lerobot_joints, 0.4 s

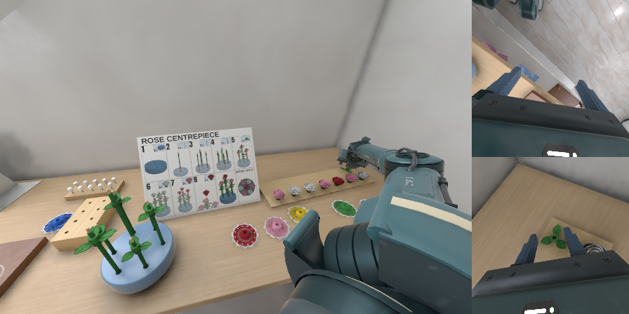R joints 125 96 -146 37 -97 33 32, 203 -941 48, 16 -68 -71, -98 -22 -1, 52. L joints 126 79 -109 124 -75 100 -134, 338 331 189, 0 0 -100, 0 100 0, 110. Torso joints 323. Base. Head -43 30. Camera 96 -61 477, 64 -59 -50, -68 -73 0
{"right_j1.pos": 124.8, "right_j2.pos": 96.3, "right_j3.pos": -145.9, "right_j4.pos": 37.0, "right_j5.pos": -97.3, "right_j6.pos": 33.4, "right_j7.pos": 32.2, "right_grip.pos": 47, "left_j1.pos": 126.5, "left_j2.pos": 78.5, "left_j3.pos": -109.2, "left_j4.pos": 124.2, "left_j5.pos": -74.8, "left_j6.pos": 99.7, "left_j7.pos": -134.2, "left_grip.pos": 100, "t1.pos": 323.4, "forward.pos": 0.0, "left.pos": 0.0, "turn_left.pos": 0.0, "pan.pos": -42.8, "tilt.pos": 29.8}

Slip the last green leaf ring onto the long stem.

{"right_j1.pos": 119.1, "right_j2.pos": 93.8, "right_j3.pos": -147.9, "right_j4.pos": 35.1, "right_j5.pos": -88.5, "right_j6.pos": 30.9, "right_j7.pos": 30.8, "right_grip.pos": 47, "left_j1.pos": 126.5, "left_j2.pos": 78.5, "left_j3.pos": -109.2, "left_j4.pos": 124.2, "left_j5.pos": -74.8, "left_j6.pos": 99.7, "left_j7.pos": -134.2, "left_grip.pos": 100, "t1.pos": 323.4, "forward.pos": 0.0, "left.pos": 0.0, "turn_left.pos": 0.0, "pan.pos": -42.7, "tilt.pos": 29.8}
